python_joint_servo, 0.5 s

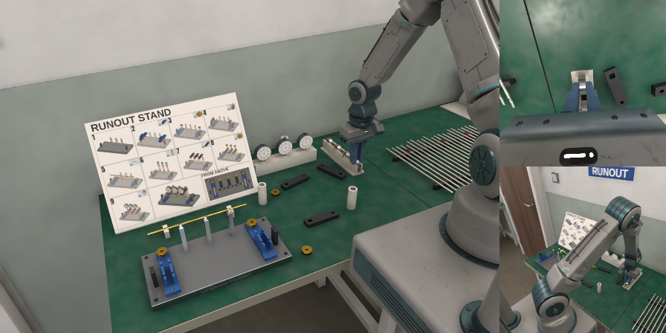R joints 20 46 16 109 -25 28 13, 539 -65 49, 0 0 -100, -2 100 0, 11. Torso joints 558. Base. Camera -246 560 668, 79 -28 -55, -37 -93 -6
arm.servo_j([0.352, 0.806, 0.278, 1.906, -0.443, 0.486, 0.225])
arm.gripper.move(0.011)
torso.move(0.558)
base.move(0.000, 0.000, 0.000)

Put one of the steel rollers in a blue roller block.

arm.servo_j([0.362, 0.771, 0.294, 1.914, -0.429, 0.514, 0.214])
arm.gripper.move(0.000)
